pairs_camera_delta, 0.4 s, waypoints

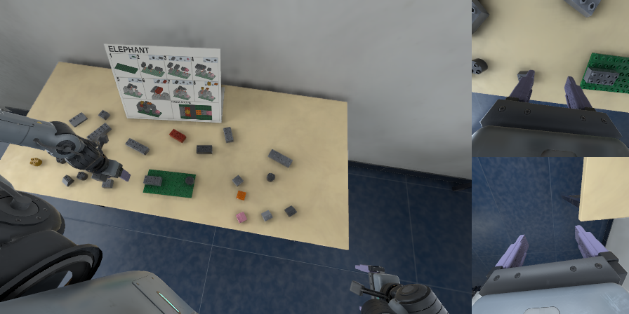R 366 374 633, 0 36 93, 7 -93 36, 94. L -442 69 835, 0 36 93, 98 17 -6, 62. Base. Camera 863, 0 -36 -93

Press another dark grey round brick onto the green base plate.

R: position x=+0 y=+0 z=+0 | L: position x=-164 y=-8 z=+9 rotation rx=-0.1 ry=+2.0 rz=+4.4 grip=-15 | base forward=+0 left=+0 turn_left=+0.0
